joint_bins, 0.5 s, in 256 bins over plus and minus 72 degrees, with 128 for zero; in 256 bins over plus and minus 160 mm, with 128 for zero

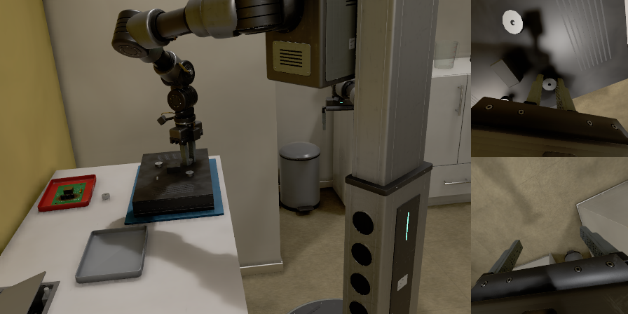R joints 11 10 26 86 21 -101 -1, 425 -503 25, 0 0 -100, 74 68 0, 110. L joints 83 19 -125 90 -53 -7 -5, 496 189 75, 0 0 -100, 25 -97 0, 24. Torso joints 832. Base. Camera -702 972 645, 72 -59 -37, -65 -76 -6

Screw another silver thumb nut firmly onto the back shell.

128 128 128 128 128 128 128 255 128 128 128 128 127 128 22 46 127 128 128 128
